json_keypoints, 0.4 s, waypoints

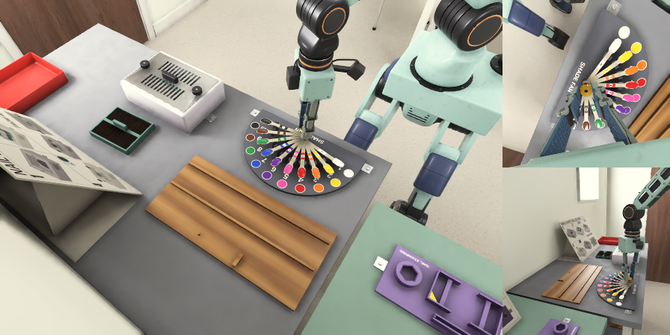R 366 -193 71, 0 1 -100, 74 68 0, 23. Base. Camera 860 30 667, -45 -35 -82, -59 81 -3
{"arm": {"points": [365.6, -193.7, 191.1, 349.6, -207.4, 71.0, 381.4, -178.2, 71.2]}, "base": [0.0, 0.0, 0.000]}

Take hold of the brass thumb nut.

{"arm": {"points": [365.7, -193.4, 191.2, 355.0, -195.3, 71.3, 374.8, -191.3, 71.1]}, "base": [-0.1, 0.2, -0.001]}
